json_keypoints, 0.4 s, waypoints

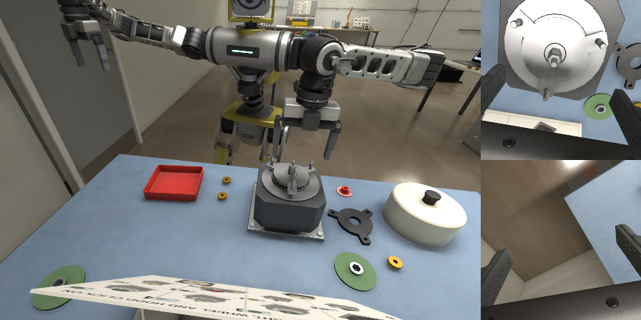R 350 -420 331, 0 0 -100, 7 100 0, 110. L 401 273 215, 1 0 -100, -25 97 0, 110. Base. Camera 870 303 498, -76 -30 -57, -38 92 2
{"right": {"points": [349.6, -420.6, 451.4, 345.3, -485.3, 331.3, 354.7, -355.6, 331.5]}, "left": {"points": [399.9, 272.4, 334.7, 384.9, 335.7, 214.7, 417.1, 209.7, 214.7]}, "base": [0.0, 0.0, 0.000]}

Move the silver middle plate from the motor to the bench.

{"right": {"points": [349.7, -420.3, 451.7, 345.4, -485.0, 331.6, 354.8, -355.3, 331.8]}, "left": {"points": [393.3, 260.5, 262.4, 377.4, 322.7, 142.0, 409.7, 196.8, 142.8]}, "base": [-0.2, 0.0, 0.000]}
